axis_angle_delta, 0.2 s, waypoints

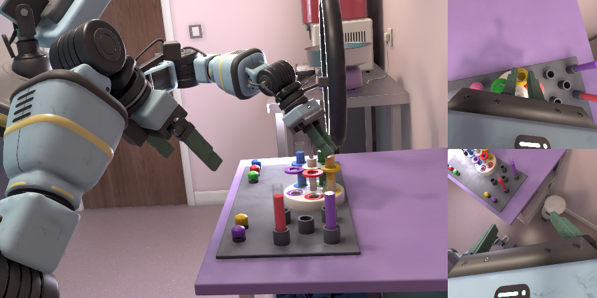R 428 -153 278, 39 47 -79, 77 -64 0, 110. L 627 321 137, 55 -22 -81, -35 -93 1, 21. Camera 641 -867 482, -21 94 -26, 98 19 -11

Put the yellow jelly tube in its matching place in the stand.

right position: 0.0 0.0 0.0
left position: 0.0 0.0 0.0; gripper: 3.6
